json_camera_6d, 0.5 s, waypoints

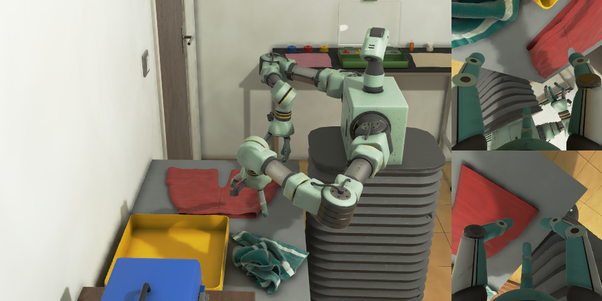R 198 15 2196, -6 89 46, 100 9 -5, 53, tips 0 -35 147, 30 17 147, -30 17 147. L 101 123 1827, 11 49 86, -95 -20 23, 142, tips 0 82 147, 71 -41 147, -71 -41 147. Base. Camera 1891, -2 -89 -45
{"right": {"position": [0.198, 0.015, 2.196], "rotation": [0.081, -0.452, 0.888, 0.995, 0.087, -0.047], "gripper": 0.053, "thumb": [0.000, -0.035, 0.147], "index": [0.030, 0.017, 0.147], "middle": [-0.030, 0.017, 0.147]}, "left": {"position": [0.101, 0.123, 1.827], "rotation": [-0.288, 0.848, -0.445, -0.951, -0.201, 0.234], "gripper": 0.142, "thumb": [0.000, 0.082, 0.147], "index": [0.071, -0.041, 0.147], "middle": [-0.071, -0.041, 0.147]}, "base": [0.000, 0.000, 0.000]}

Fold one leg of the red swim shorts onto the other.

{"right": {"position": [0.198, 0.015, 2.196], "rotation": [0.081, -0.452, 0.888, 0.995, 0.087, -0.047], "gripper": 0.053, "thumb": [0.000, -0.036, 0.147], "index": [0.030, 0.017, 0.147], "middle": [-0.030, 0.017, 0.147]}, "left": {"position": [0.095, 0.045, 1.904], "rotation": [-0.153, 0.565, -0.811, -0.988, -0.063, 0.142], "gripper": 0.142, "thumb": [0.000, 0.082, 0.147], "index": [0.071, -0.041, 0.147], "middle": [-0.071, -0.041, 0.147]}, "base": [0.000, 0.000, 0.000]}
